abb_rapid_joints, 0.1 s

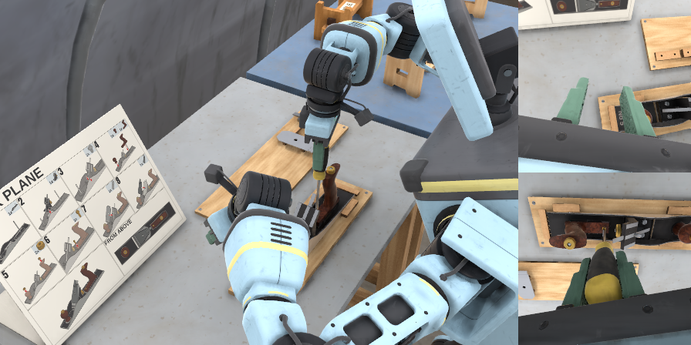R joints 131 9 -83 98 -75 97 -104, 411 29 200, 0 0 -100, -25 97 0, 29. L joints 135 77 -95 133 -99 68 39, 469 294 180, 54 -20 -82, -34 -94 1, 41. Torso joints 406. Base. Camera -51 990 1025, 42 -65 -63, -84 -54 0
T_ROB_R: MoveAbsJ [131.0,9.3,-83.1,98.3,-74.8,96.7,-103.6], vmax, fine, tool0;
T_ROB_R: g_MoveTo 29.1;
T_ROB_L: MoveAbsJ [135.2,77.4,-95.1,132.6,-99.3,68.1,38.8], vmax, fine, tool0;
T_ROB_L: g_MoveTo 40.7;
Set_torso [406.1];
Set_base [0.0,0.0,0.0];

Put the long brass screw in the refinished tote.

T_ROB_R: MoveAbsJ [131.6,9.3,-84.0,98.4,-74.4,95.9,-92.3], vmax, fine, tool0;
T_ROB_R: g_MoveTo 0.0;
Set_base [0.0,-0.2,0.0];
